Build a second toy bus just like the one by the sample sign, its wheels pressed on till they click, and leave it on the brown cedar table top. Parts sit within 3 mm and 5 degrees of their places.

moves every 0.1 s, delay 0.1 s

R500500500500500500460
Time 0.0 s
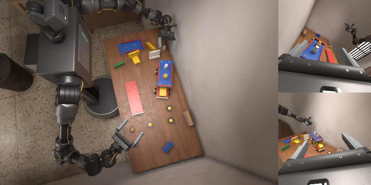C576 R494722259564507577574466442110e391739221 L550757400503507400407462495110e479721465

R500508498 L495500493503499499500
R499521494 L487502483508498498500
R499537490 L477503471515497497500
R498549486 L469505463521496497500
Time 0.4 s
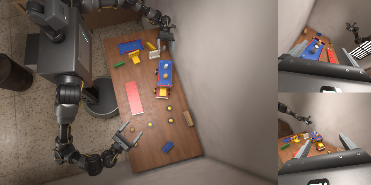C576 R494729258564507577574466442079e389740222 L546758394505516401407465489110e480712471

R498557483499501503500 L463506458526495497500e508432514
R499562481496504512500 L459510454530495496500e509442502
R500563482493509524500 L455513451533496496500e513450487
R499559483489516536500 L453515451535497496500
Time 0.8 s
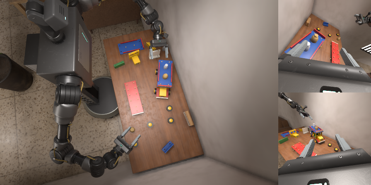C576 R494752251566519573575474439070e387739221 L531761377513550414407476472110e483690473

R498553484488522543500 L454517453534497496500
R498547483488527544500 L456520454531498497500
R497545482489531542500 L457526454528499499500
R496544482490535539500 L460531455525501500500
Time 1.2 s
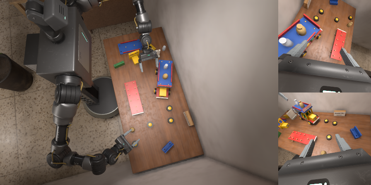C576 R493771245561565546558503418070e390731216 L514769359518579442407493463110e493677449

R496543481491539536500 L461537457522502501500
R495543482492543532500e548480482 L463543459518503501500
R495543481493546527500e554486487 L464547461514504502500e499535428
R494545480494549522500e553500497 L466549463511505502500e495556447
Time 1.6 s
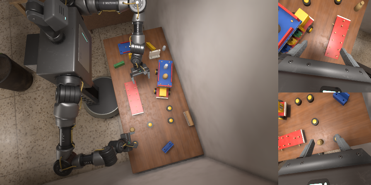C576 R491788238541591509504508400070e406725209 L500785342515592463406501466110e496682417

R495549480495550516500e548511505 L467551464508506503500e490567460
R496553482497548510500e537515509 L470550466505506502500e485567468
R497554484499541506500e524519512 L475546470503505502500e482563475
R499545487500526502500 L483538478e483550483
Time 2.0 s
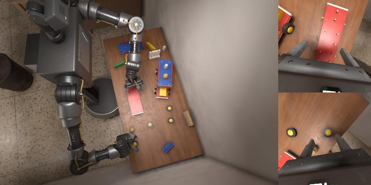C576 R490811230522596483440500420070e421730212 L488806328508595470403500474110e491707403

R500532492500512500500 L492527487e488531489
R500516497 L497514494
hold
hold
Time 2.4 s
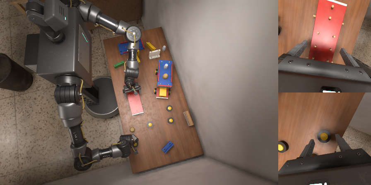C576 R490817228521596482435500424070e421734215 L486811325508595470403500474110e488715400

hold
L500500500500501500500
L500503499
L501510496e494514499
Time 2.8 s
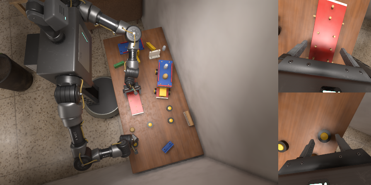C576 R490816228521596482435500424070e421734215 L487812325508595470403500475110e488715400

R501504500 L502519494e490523497
R503513499 L503525493e487526494
R505521498 L503526492e486524493
R505521497 L502521493e488521494
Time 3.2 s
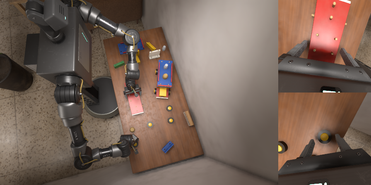C576 R491821228521596482435500424070e421737216 L487820323508595470403500475110e484724398

R504516497500500500460 L501514495500500500460e491515496
R502509499500500500460 L500507498500500499460
R501503500500500500460 L500502500500500500460
R500500501500500500460 L500501501500500500460
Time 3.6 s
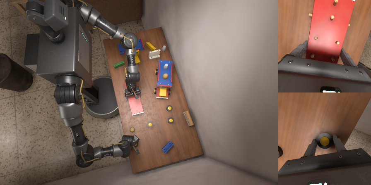C576 R492825227521596482435500424051e421739218 L488824321508595470403500475100e481728396

R500500500500500500490 L500501501500500500490
R500500500500500500490 L500501501500500500490
R500500500500500500490 L500501501500500500490
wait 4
R501487502 L502486501499499500500
R503472505 L505469501497496500500
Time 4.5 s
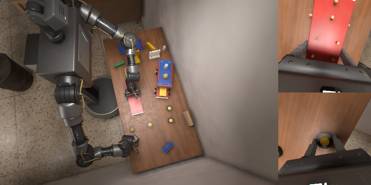C576 R492825227521596482435500424051e421739218 L487824321508595470403500475100e482728397

R509454511500499499500e515481489 L512446500489484502500
R513444518499498499500e528469485 L518434501480471505500
R517436523499497498500e539458484 L524429502472462509500
R517436525500497499500e543454487 L525433503469460511500
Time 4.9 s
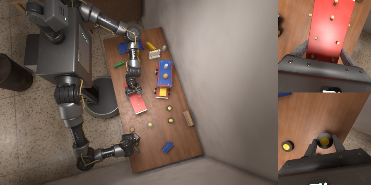C576 R496808232523596482437501423051e430728213 L493803321514589457413491451100e488723414

R515445522e538458490 L523445503471466513500
R512456517501498500500e533459494 L520457501475474512500
R510462514501498499500e528458495 L518464500478479511500
R509464513501497499500e525456496 L519468501478480511500
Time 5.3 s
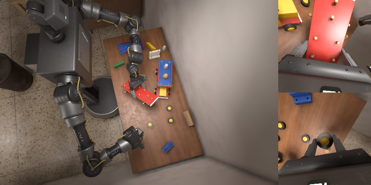C576 R502786241526595484440502420051e443712210 L502782322525571434447453429100e486728432

R509464514e524459498 L522471504478482512500
R510464515501498500500e522460500 L526474506477483513500
R511464516501497500500e521462503 L529474507477484514500
R512462518502497500500e520462504 L535479508476484515500
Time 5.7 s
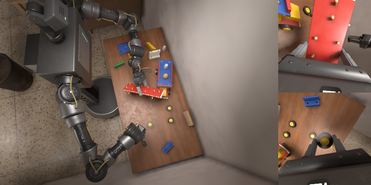C576 R505774246527595485442504419051e452696210 L510773324531556423470429436100e481734442

R514460520502497500500e521461507 L542483510475485516500e490512511
R516457523503496500500e522460510 L545487511476487516500e486517508
R522453531504495500500e525459514 L538483508481491512500e492511501
R526452539505494500500e527457518 L526482503489494507500
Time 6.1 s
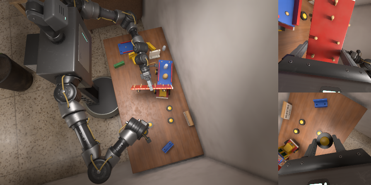C576 R511759254528596490446507416051e460682213 L526766327536538415498409459100e476740445

R531456547506494500500e533454527 L514485499495497502500
R534464552506494500500e535451534
R537474556507494500500e536461538
R539482560508494501500e535474538
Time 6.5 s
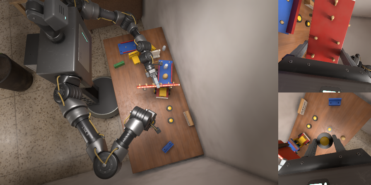C576 R523743272528596499453513413051e473664225 L531762327538533414503406465100e477739444

R540488561509494501500e535488539
R540492562509494501500e535496540
R540495561509494500500e533500541
R539498561509494500500
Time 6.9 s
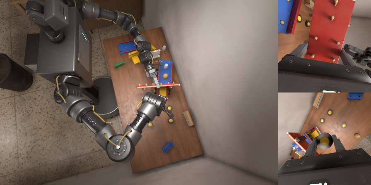C576 R538739295525596512459522411051e487661241 L531762328538533414503406465100e477739444

R538502559508495500500
R534506555507496501500
R524513542
R512517527503499500500
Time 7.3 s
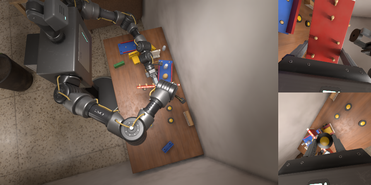C576 R552740317522595523464530411051e497664258 L531762328538533414503406465100e477739444

R503514511
R500506502501500499500
hold
hold
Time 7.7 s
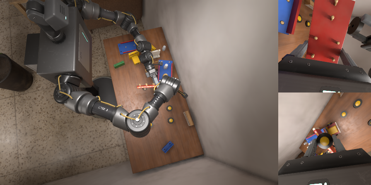C576 R554744322523594524465531412051e498667259 L531762327538533414503406465100e477739444

hold
hold
R499500501
R498501501
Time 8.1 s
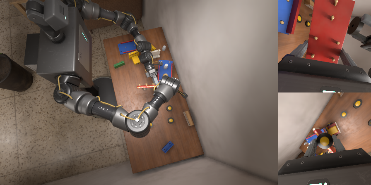C576 R554744322523594524465531412051e498667259 L531762328538533414503406465100e477739444

R498503502
R499506503
R499509504
R499511504
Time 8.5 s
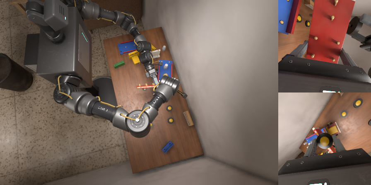C576 R553746323523594524465531412051e499668260 L531762327538533414503406465100e477739444

R499512504
R499512504
R499512504
R499511505
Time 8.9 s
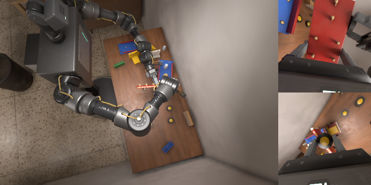C576 R553750324523594524465531412051e500671261 L531763328538534414504407465100e477740444

R499505502 L500495499
R499496499
R498492497
R498492497
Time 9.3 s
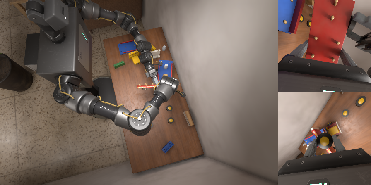C576 R553750324523594524465531412051e500670261 L531763328538534414504407465100e477739444

R499495498
hold
R500498500
hold
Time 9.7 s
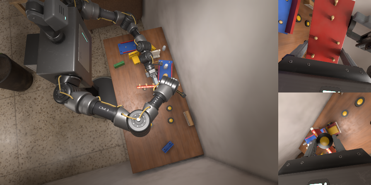C576 R553749324523594524465531412051e499670260 L531762327538533413502406465100e477739444

hold
R499498499500500500515
hold
hold
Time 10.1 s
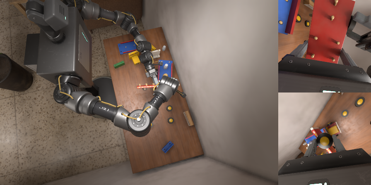C576 R553749324523594524465532412051e499670260 L531762327538533413502406465100e477739444

hold
hold
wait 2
R499499500
R498492498e498491499
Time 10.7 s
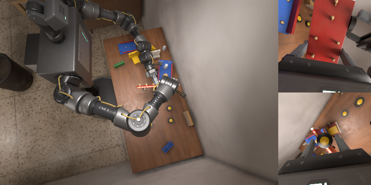C576 R553749323523594524465531412066e499670260 L531762328538533414503406465100e477739444

R494480495499500500500 L500498500499500500500
R486472483497500499500 L500498501
R475473465494500498500
R467482449492500497500
